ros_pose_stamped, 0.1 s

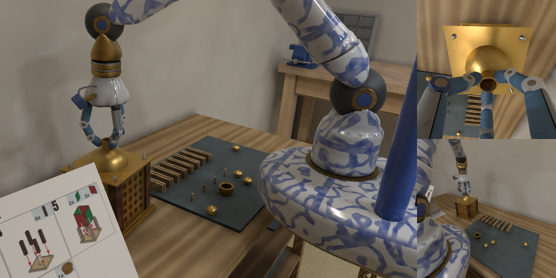R 509 278 205, 2 0 -100, 94 -33 2, 21, tips 0 -16 145, 18 10 146, -16 10 146. Base. Camera -58 820 542, 46 -80 -39, -85 -52 6
pose: {position: {x: 0.5086, y: 0.2781, z: 0.2047}, orientation: {x: 0.816, y: 0.578, z: 0.006, w: 0.006}}
gripper: {position: 0.0209}
thumb: {thumb_x: 0.0000, thumb_y: -0.0164, thumb_z: 0.1450}
index: {index_x: 0.0176, index_y: 0.0105, index_z: 0.1459}
middle: {middle_x: -0.0156, middle_y: 0.0098, middle_z: 0.1456}
base: {forward: 0.0000, left: 0.0000, turn_left: 0.000}

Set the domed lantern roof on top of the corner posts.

pose: {position: {x: 0.5087, y: 0.2782, z: 0.2044}, orientation: {x: 0.816, y: 0.578, z: 0.006, w: 0.006}}
gripper: {position: 0.0000}
thumb: {thumb_x: 0.0000, thumb_y: -0.0115, thumb_z: 0.1430}
index: {index_x: 0.0076, index_y: 0.0065, index_z: 0.1409}
middle: {middle_x: -0.0056, middle_y: 0.0058, middle_z: 0.1406}
base: {forward: 0.0000, left: 0.0001, turn_left: 0.000}
